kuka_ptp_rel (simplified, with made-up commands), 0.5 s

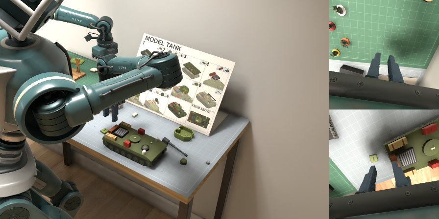R joints 102 4 -109 112 -85 70 87, 305 42 94, 2 -1 -100, 31 -95 2, 36. L joints 99 73 -109 106 -90 80 -35, 418 378 92, -1 0 -100, 92 38 -1, 18. Torso joints 371. Base. Camera -118 -1010 888, 44 71 -56, 87 -48 7

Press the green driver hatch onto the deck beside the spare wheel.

R: PTP_REL {A1 -5.11, A2 -7.12, A3 -3.45, A4 -5.46, A5 -4.65, A6 -2.61, A7 3.47}
